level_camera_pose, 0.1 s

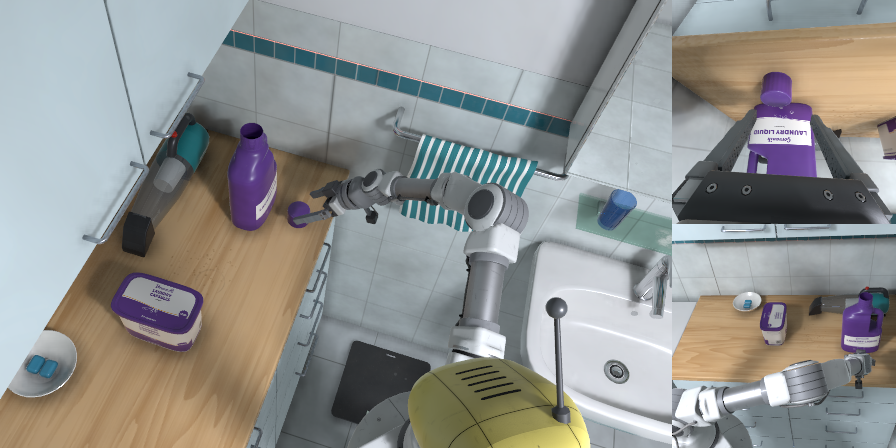R 34 1300 951, -62 73 28, -43 -2 -90, 80. Camera 1388, 7 82 57, 100 -8 0
R509825488438573528457498410080

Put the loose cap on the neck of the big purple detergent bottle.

R511826491437574522467500406080
